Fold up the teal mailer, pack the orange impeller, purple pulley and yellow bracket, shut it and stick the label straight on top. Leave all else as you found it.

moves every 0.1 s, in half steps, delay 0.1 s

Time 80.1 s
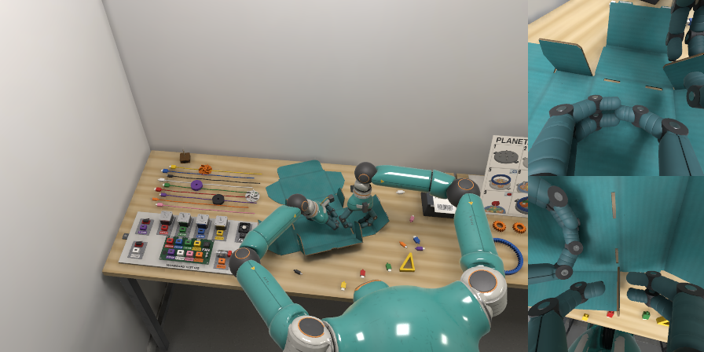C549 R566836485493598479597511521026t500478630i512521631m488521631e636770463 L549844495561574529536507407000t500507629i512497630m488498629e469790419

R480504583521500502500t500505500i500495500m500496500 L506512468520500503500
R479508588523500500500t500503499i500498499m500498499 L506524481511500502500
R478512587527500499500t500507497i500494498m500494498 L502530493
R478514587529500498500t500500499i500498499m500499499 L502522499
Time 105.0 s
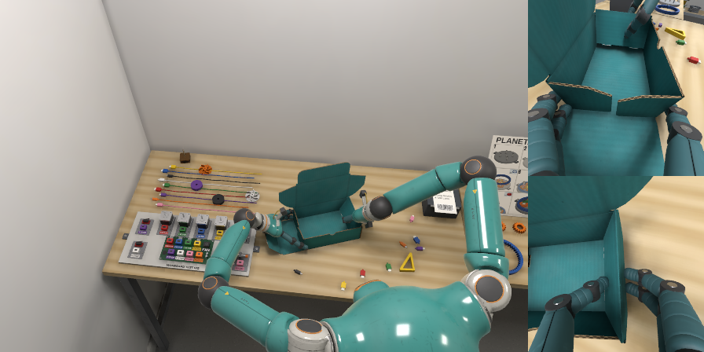C549 R566838489480587544597511522018t500483643i512517645m488518645e636740458 L513841482578560519526498403126t500576645i512420644m488428647e450794400

R510522500506502498500t500507499i500494499m500494499
R510522500508502494500t500507499i500494499m500494499
R509518498509502488500t500508498i500494499
R507516500510502490500t500508497m500495498
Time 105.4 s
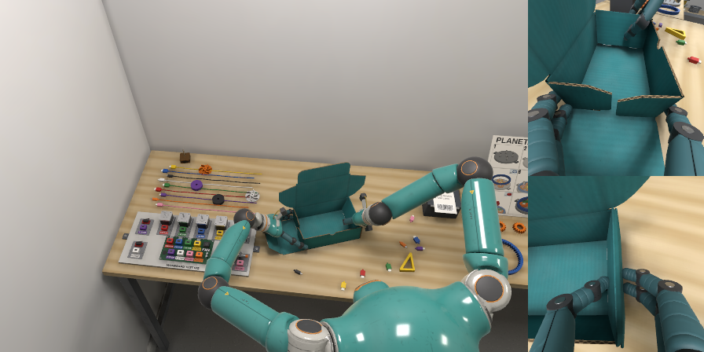C549 R567839489482585549597507522014t500484643i512515645m488515645e635742459 L513841482577560519526498403126t500575645i512420644m488429648e450794400

R506514501509502496500t500510497i500492498m500493498
Rt500511496m500493498
Ri500491497m500493498
Rt500512496i500490497m500492498
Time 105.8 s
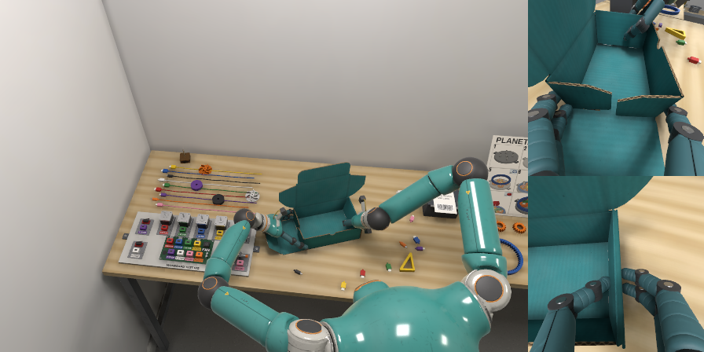C549 R567839489485583554598504522011t500486643i512514645m488514644e632743459 L514841482577560519526498403126t500575645i512420644m488429648e449794400

Rm500491498
Rt500513495i500489496m500491497
hold
R506512501499500498500t500515494i500488495m500490496
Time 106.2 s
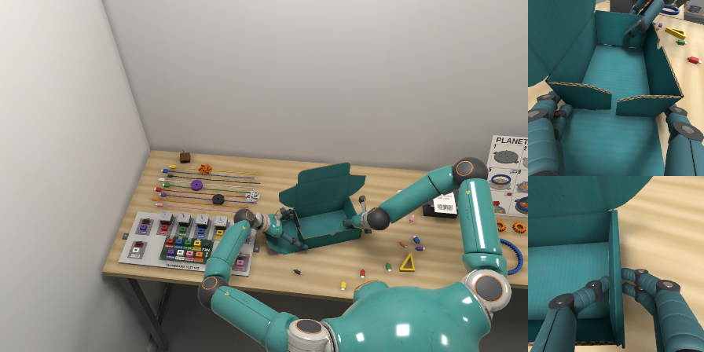C549 R567839489485583554598504522010t500486643i512513645m488514645e632743459 L514841482577560519526498403126t500575645i512420644m488429648e449794400

R506512501501500494500t500516494i500487495m500489497
R504512502500500490500 Lm500510503
R503512500500502490500t500517493i500486494m500488496
R503512500500502490500
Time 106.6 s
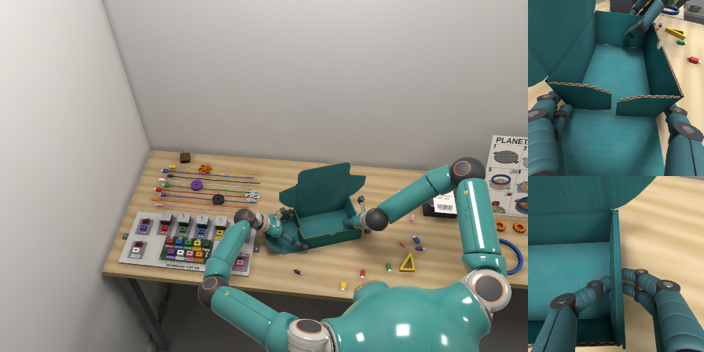C549 R567839489489582556598499522008t500488643i512513645m488513645e630742459 L514841482577560519526498403126t500575645i512420644m488429648e449794400

R504512502500500493500t500517492i500484493m500487495
hold
R506510501t500518491i500483492m500486494
hold
